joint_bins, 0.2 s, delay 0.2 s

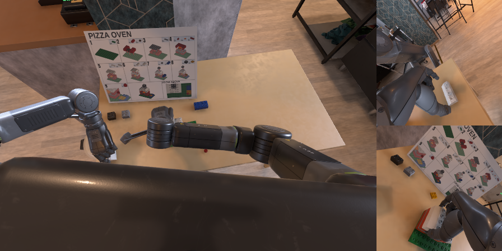R joints 37 1 -87 101 0 -92 69, 306 130 85, 4 -7 -100, 95 32 1, 40, tips 16 6 124, 14 78 125, 6 45 63, -10 43 56, -22 42 51. L joints 24 67 -59 107 88 -89 -128, 196 339 52, 0 0 -100, 95 31 0, 51, tips 15 -2 125, 15 -92 126, 6 -43 74, -10 -40 66, -21 -39 59. Torso joints 345. Base. Head 5 66. Camera 52 10 692, 40 3 -92, 9 -100 0

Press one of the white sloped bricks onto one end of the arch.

130 128 128 131 131 126 129 67 128 127 128 128 129 128 128 128 128 128 128 128 128 128 128 128 128 128 128 128 128 128 136 128 128 128 128 128 128 128 128 128 128 128 128 128 128 128 128 128 128 128 128 128
